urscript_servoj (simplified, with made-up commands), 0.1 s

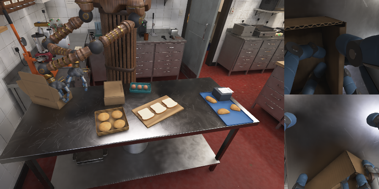R joints 59 60 -112 129 39 -91 77, 527 -164 947, 26 -1 -97, 96 -6 26, 177, tips 0 -98 179, 98 0 179, 0 99 179, -97 0 179. L joints -20 73 -101 40 76 -90 18, 687 -168 913, 2 37 -93, -68 68 26, 20, tips 0 14 178, 27 -3 176, 2 -26 176, -14 1 178. Torso joints 477. Base. Camera 1481 674 1723, -78 -19 -59, -26 96 4
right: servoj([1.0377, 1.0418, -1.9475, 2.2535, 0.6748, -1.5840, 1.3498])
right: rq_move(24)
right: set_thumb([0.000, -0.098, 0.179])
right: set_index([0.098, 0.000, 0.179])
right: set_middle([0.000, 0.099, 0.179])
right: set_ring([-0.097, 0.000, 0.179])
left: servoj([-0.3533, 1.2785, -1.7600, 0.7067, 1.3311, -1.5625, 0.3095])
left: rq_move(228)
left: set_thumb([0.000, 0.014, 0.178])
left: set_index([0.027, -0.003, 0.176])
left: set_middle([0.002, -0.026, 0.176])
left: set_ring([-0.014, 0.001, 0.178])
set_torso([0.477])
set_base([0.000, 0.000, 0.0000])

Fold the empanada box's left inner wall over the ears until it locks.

right: servoj([1.0159, 1.0364, -1.9184, 2.1924, 0.7735, -1.5894, 1.3116])
right: rq_move(43)
right: set_middle([0.000, 0.075, 0.183])
right: set_ring([-0.097, 0.000, 0.178])
left: servoj([-0.3555, 1.2791, -1.7594, 0.7016, 1.3320, -1.5640, 0.3062])
left: rq_move(216)
left: set_thumb([0.000, 0.023, 0.177])
left: set_index([0.034, -0.002, 0.176])
left: set_middle([0.002, -0.033, 0.176])
left: set_ring([-0.022, 0.000, 0.178])
set_torso([0.476])
set_base([0.000, 0.000, 0.0003])
